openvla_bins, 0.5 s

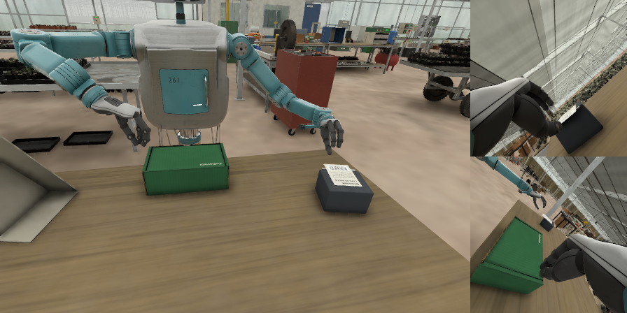R -279 -45 688, 17 87 45, 97 -7 -24, 6, tips 15 41 125, 21 52 126, 4 71 126. L 321 -30 799, -7 90 -43, 1 43 90, 36, tips 15 -21 124, 21 -72 125, 4 -73 126. Base. Camera 1287, 3 -87 -49

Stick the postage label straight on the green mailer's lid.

128 128 128 128 128 128 0 128 128 128 128 128 128 128 122 128 129 128 128 128 126 128 96 128 128 128 128 128 128 128 128 128 128 128 128
